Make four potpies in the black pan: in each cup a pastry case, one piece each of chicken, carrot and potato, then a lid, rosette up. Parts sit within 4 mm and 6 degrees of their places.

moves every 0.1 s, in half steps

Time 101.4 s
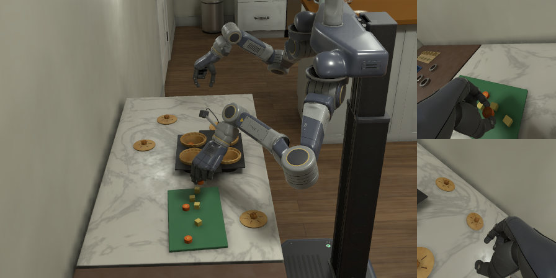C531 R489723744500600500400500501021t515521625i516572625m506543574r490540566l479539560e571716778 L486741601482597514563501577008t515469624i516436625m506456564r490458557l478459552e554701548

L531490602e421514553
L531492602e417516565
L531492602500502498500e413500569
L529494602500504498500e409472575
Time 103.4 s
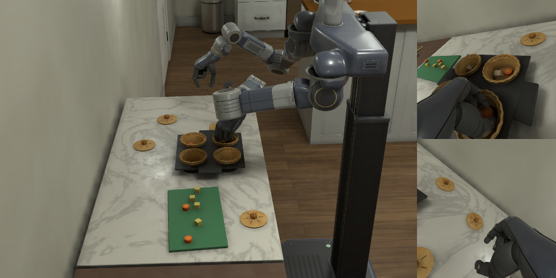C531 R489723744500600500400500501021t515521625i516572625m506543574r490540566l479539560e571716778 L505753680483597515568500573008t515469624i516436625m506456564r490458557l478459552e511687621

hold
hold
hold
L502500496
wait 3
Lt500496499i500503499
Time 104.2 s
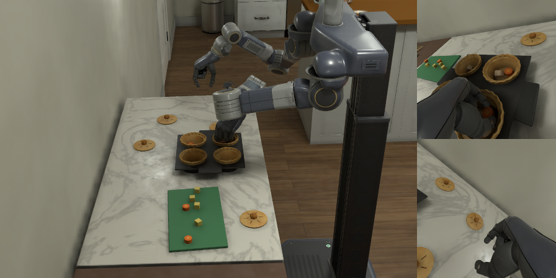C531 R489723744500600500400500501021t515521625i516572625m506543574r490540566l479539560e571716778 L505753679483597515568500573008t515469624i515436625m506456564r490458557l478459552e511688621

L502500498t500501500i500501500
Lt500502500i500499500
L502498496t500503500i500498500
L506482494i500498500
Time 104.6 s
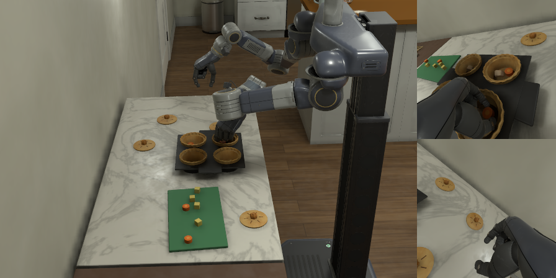C531 R489724744500600500400500501021t515521625i516572625m506543574r490540566l479539560e571716778 L505753679483597515568500574011t515472624i515435625m506456564r490458557l478459552e511688621

L508466492
L508456484t500501500m500501503r500500502l500502502e494474484
L506454470t500501500m500501506r500500504l501502503e494470474
L499458442500498500500i500499500m500502505r500500504l501501506e495476446
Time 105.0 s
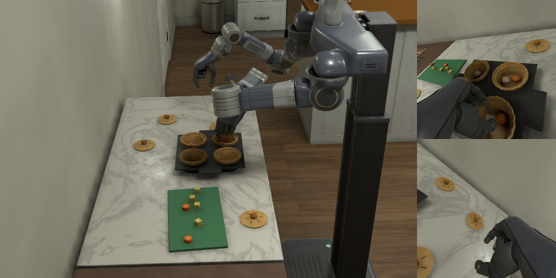C531 R489723744500600500400500501021t515521625i516572625m506543574r490540566l479539560e571716778 L506744674483597515568500574013t515473624i515433625m506457568r490458560l479461554e509683617

L491466416t500501500m500500506r500502506l501501504e499478418
L485476402500498500500m500499505r500502504l500500503e505478400
L483482396500496500500r500502503l500500502e515478396
L482488394r500500502e524474388
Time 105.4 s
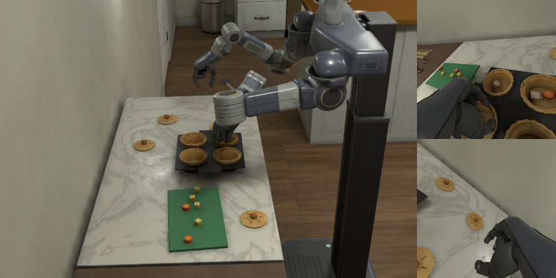C531 R489723744500600500400500501021t515521625i516572625m506543574r490540566l479539560e571716777 L502738653482597515566500575014t515473624i515433625m507456574r490460565l479461558e511678596

L482492394498496500500r500500501e534476389
L483494396l500500501e546480393
L481494396500496500500e558476389
L480498394e571472395
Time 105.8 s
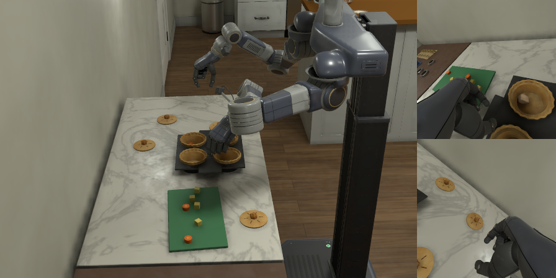C531 R489724744500600500400500501021t515521625i516572625m506543574r490540566l479539560e571716778 L498738630482597515564500577014t515473624i515433625m507456574r490460566l478461560e521673571

L480500394500496500500e579472403
L478500394500494500500e583474417
L479502396e587474427
L479504396500496500500e591480435
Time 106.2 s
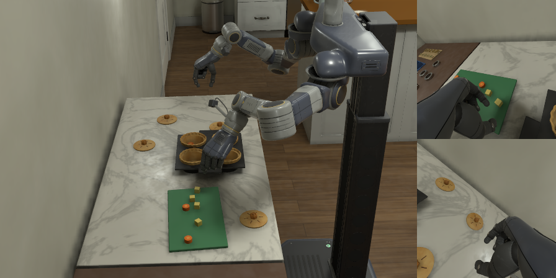C531 R489723744500600500400500501021t515521625i516572625m506543574r490540566l479539560e571716777 L493738606482597514562500578014t515473624i515433625m507456574r490460566l478461560e539666552

L479504396500496500500e587484449
L479506396498496500500e579486461
L479508396498496502500e574488469
L479508396500496502500e568492477
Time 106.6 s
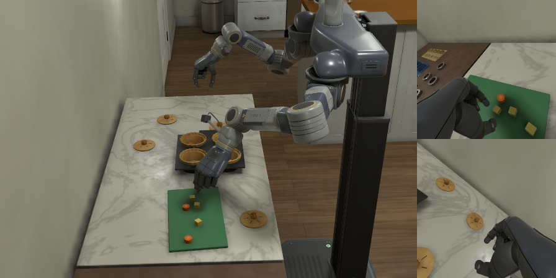C531 R489723744500600500400500501021t515521625i516572625m506543574r490540566l479539560e571716778 L487740583482597513560500580014t515473624i515433625m507456574r490460566l478461560e558663542

L479508396500496500500e554494485
L477512398500496500500e542500489
L477514398500496500500e534504492
L479518402500496500500e524510494
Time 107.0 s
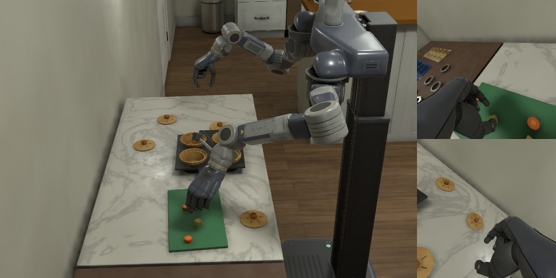C531 R489723744500600500400500501021t515521625i516572625m506543574r490540566l479539560e571716778 L482743560482598513557499582014t515473624i515433625m507456574r490460566l478461560e569663539

L479518410e514510496
L481520424500498502500e504514498
L485520438e502512498
L489520460
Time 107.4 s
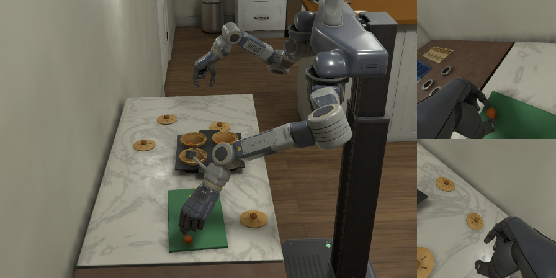C531 R489723744500600500400500501021t515521625i516572625m506543574r490540566l479539560e571716778 L478748544481597513556500583014t515473624i515433625m507456574r490460566l478461560e571665538

L492518478498498500500
L496510492
hold
hold
hold
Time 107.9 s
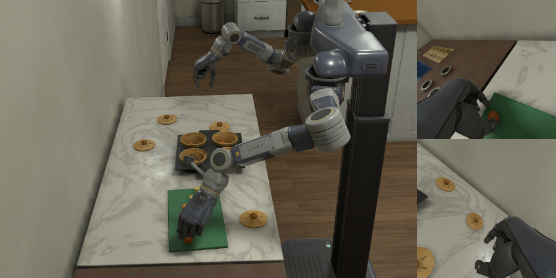C531 R489723744500600500400500501021t515521625i516572625m506543574r490540566l479539560e571716778 L477750543482598512556500583014t515473624i515433625m507456574r490460566l478461560e570667538

hold
L502498504
hold
hold
hold
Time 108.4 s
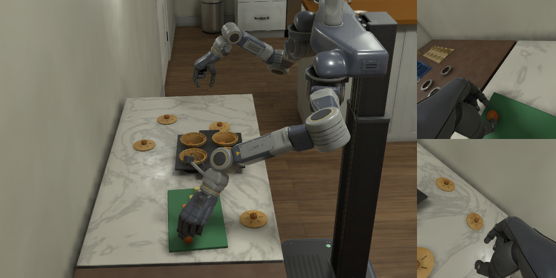C531 R489723744500600500400500501021t515521625i516572625m506543574r490540566l479539560e571716778 L477750543482598512556500583014t515473624i515433625m507456574r490460566l478461560e570667538

L502510502t500504500i499496500
L502520502
L502522502i500497500
L500518502
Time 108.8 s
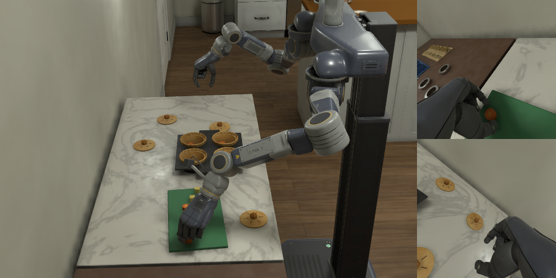C531 R489723744500600500400500501021t515521625i516572625m506543574r490540566l479539560e571716778 L477754543482597512556500583019t515477624i515429625m507456574r490460566l478461560e570670538

L500510500
L502502500
hold
hold
Lt501495500i500503500
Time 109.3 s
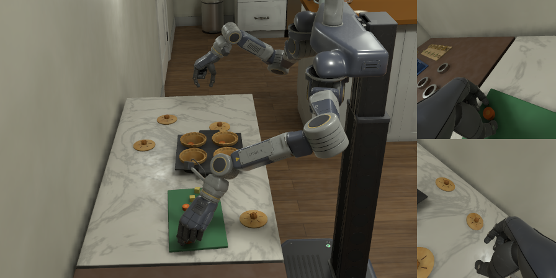C531 R489723744500600500400500501021t515521625i516572625m506543574r490540566l479539560e571716778 L477755543482598512556500583020t515477624i515429625m507456574r490460566l478461560e569671538

Lt500488500i500511500
Lt500488500i500511500
Lt500495500i500507500
Lt501497498i501503498m500500499r500500499l501500499
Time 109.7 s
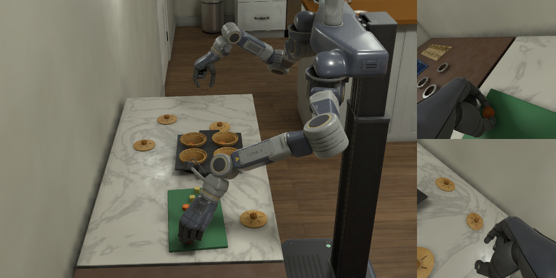C531 R489723744500600500400500501021t515521625i516572625m506543574r490540566l479539560e571716778 L477755543481597512556500583008t515469625i515436626m507456574r490460566l478461560e569671538

L502500500t501495498i501506498m500500497r500500497l501500497
L502498500t501494498i501505498
L506484502t501492498i501507498m500500497r500500497
L508468510m500500497r500500497l500500498e506476500
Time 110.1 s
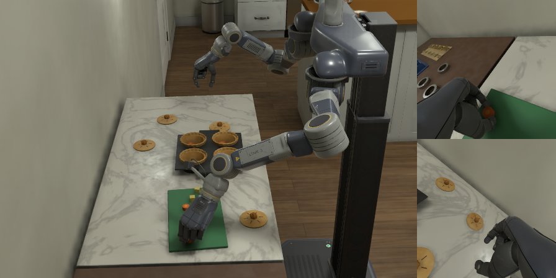C531 R489723743500600500400500501021t515521625i516572625m506543574r490540566l479539560e571716778 L477754543482598512556500583008t515469624i516436625m507456571r490460563l479461557e570670538

L509460536500502502500m500500497l500500498e500472502
L507460566m500500497r500500497l500500498e490474504
L505464588500504500500m500500497l500499498e478482506
L505468602e466488508
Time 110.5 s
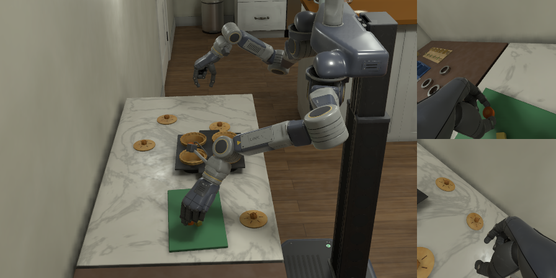C531 R490723744500600500400500501021t515521625i516572625m506543574r490540566l479539560e571716778 L478746556481597513557500582008t515469624i516437625m507456567r490460560l479460554e568665539

L506474606500504500500m500500497r500499498l500499498e454492513
L504480608500506500500e444496517
L502484608e436502521
L502486606502504498500r499498499e430502529
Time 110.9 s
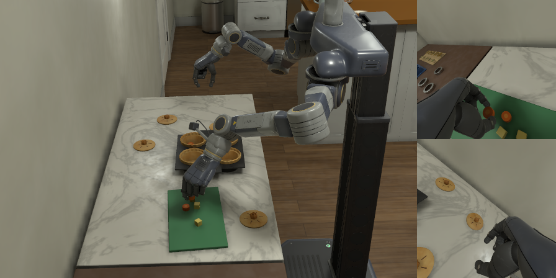C531 R489723744500600500400500501021t515521625i516572625m506543574r490540566l479539560e571716778 L479741580481597513560501580008t515469624i516437625m507456564r490459558l478459552e556664542

L502488608502506498500e426506535
L502488608500506500500e423510541
L502492608500506500500e421514549
L502496606500506500500e419516561
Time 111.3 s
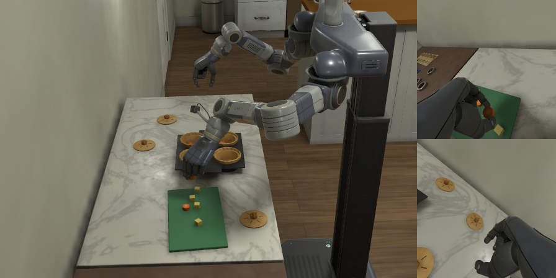C531 R489723744500600501400500501021t515521625i516572625m506543574r490540566l479539560e571716778 L479739604482597514563500578008t515469624i516436625m507456564r490457557l478459552e539666552

L502498608500504500500e421516567
L500502608500504500500e425520573
L500508606500506500500e431520581
L497510604e439522583
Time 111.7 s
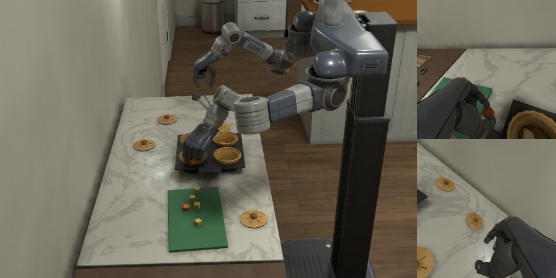C531 R489723744500600500400500501021t515521625i516572625m506543574r490540566l479539560e571716778 L478739628483597515566500575008t515469624i516437625m507456564r490457557l478459552e523670568

Re496502500 L497520598502504500500e449526585
L495528586502504500500e459526579
L493536558
L494544532500502500500
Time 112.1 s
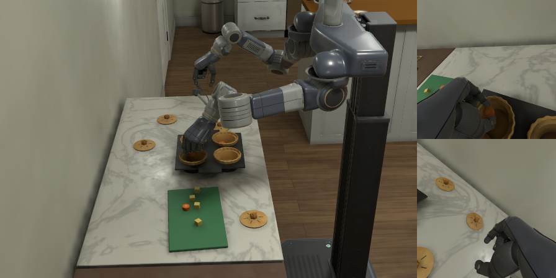C531 R489724744500600500400500501021t515521625i516572625m506543574r490540566l479539560e571716778 L477746647483597515568500574008t515469624i516437625m507456564r490457557l478459552e514676585

L496542514
L496532506
L498516500
hold
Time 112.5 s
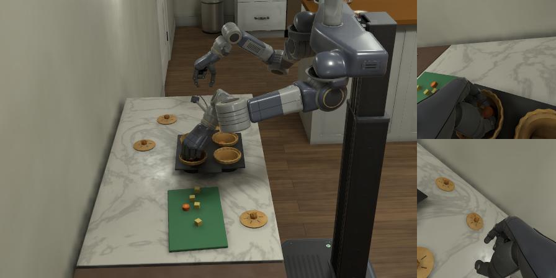C531 R489723744500600500400500501021t515521625i516572625m506543574r490540566l479539560e571716778 L476753649484597515568500573008t515469624i516437625m507456564r490457557l478459552e513681588

L502498498
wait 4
L502500496
hold
hold
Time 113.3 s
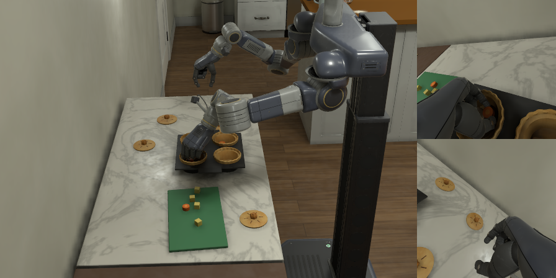C531 R489723744500600500400500501021t515521625i516572625m506543574r490540566l479539560e571716778 L476753649484597515568500573008t515469624i516437625m507456564r490457557l478459552e513681588

L502498498
hold
Lt500496499i500503499
L502500498t499500500i500501500
Lt500502500i500499500
Lt500502500i500498500
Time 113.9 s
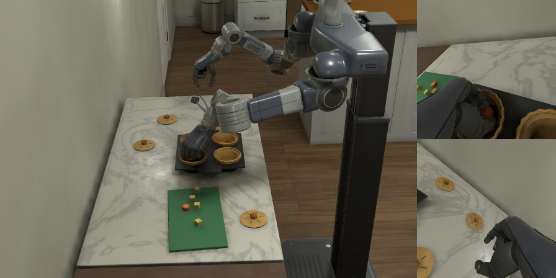C531 R489723744500600500400500501021t515521625i516572625m506543574r490540566l479539560e571716778 L476753649484597515568500573010t515471624i515435625m507456564r490457557l478459552e513681588

L504492496
L506476494e500480496
L508460488500496502500t500501500m500501503r500501502l500500502
L510450478500492500500t500502500m500500506r500502504l501502503
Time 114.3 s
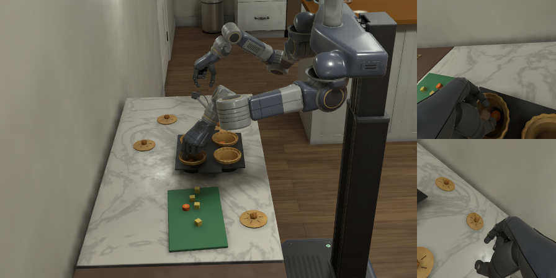C531 R489724744500600500400500501021t515521625i516572625m506543574r490540566l479539560e571716778 L477747647483597515566500575012t515472624i515434625m507456566r490458558l478459553e513677586

L509454458500484500500i500499500m500501507r500501504l501501505
L507462432500474500500r500500504e517480460
L505474416500468500500m499501503r500499503l500500503e521484456
L503484412500464500500m499500502r500500502e523490454
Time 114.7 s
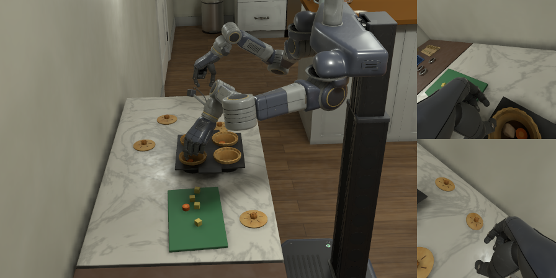C531 R489723744500600500400500501021t515521625i516572625m506543574r490540566l479539560e571716778 L478740632480597511550500587013t515473624i515433625m506457572r490458563l479461558e517673578

L501494414500462500500m500500502r500500502l500500502e523500458
L501498418500464500500m500499502e523504462
L499500420500464500500r500501501e523502464
L499502420500464500500r500501501
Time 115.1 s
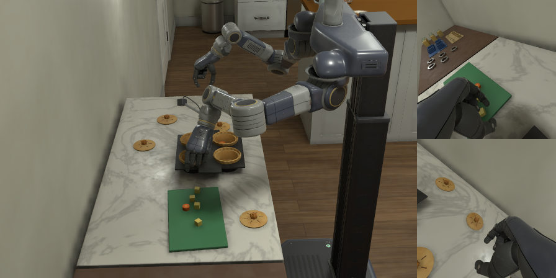C531 R489723744500600500400500501021t515521625i516572625m506543574r490540566l479539560e571716777 L477739613478597506524500597014t515473624i515433625m506457574r490459565l478461559e522673568

L499508420500464500500
L497510420500464500500e520508476
L497514418500464500500r500500501e520506478
L495518418500464500500e522512476
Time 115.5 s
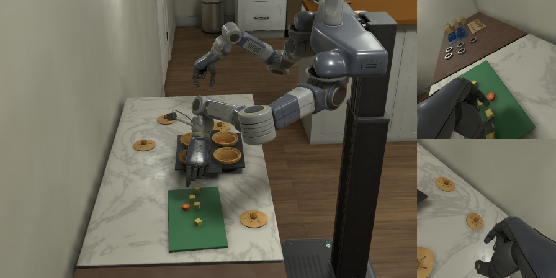C531 R489723744500600500400500501021t515521625i516572625m506543574r490540566l479539560e571716777 L476742595477597500496499600014t515473624i515433625m506457574r490460566l478461559e528675562

L495524424500468500500e518518482
L495526434498474500500e512516488
L493526450498480500500e506516496
L494526472500486500500e500518502
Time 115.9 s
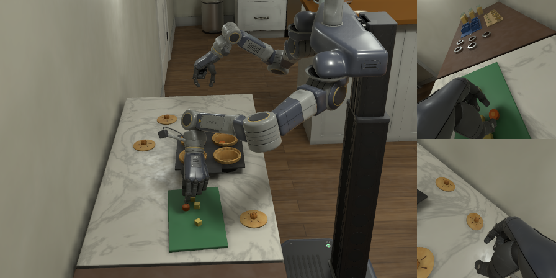C531 R489723744500600501400500501021t515521625i516572625m506543574r490540566l479539560e571716777 L474748582478597495477500597014t515473624i515433625m506457574r490460566l478461560e531678558

L498520488e496508504
L502510498500498500500e496506504
L502498500
hold
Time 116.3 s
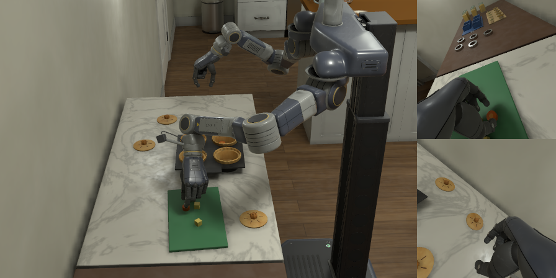C531 R489723744500600500400500501021t515521625i516572625m506543574r490540566l479539560e571716777 L474750581478597495475500597014t515473624i515433625m506457574r490460566l478461560e531680559

hold
hold
hold
L502498502
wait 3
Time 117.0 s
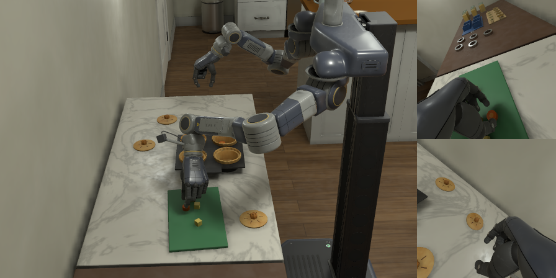C531 R489723744500600500400500501021t515521625i516572625m506543574r490540566l479539560e571716777 L474750581478597495475500597014t515473624i515433625m506457574r490460566l478461560e531680559

L502510500t500504500i499496500
L502520500
L502524500i500497500
L500520500i500499500
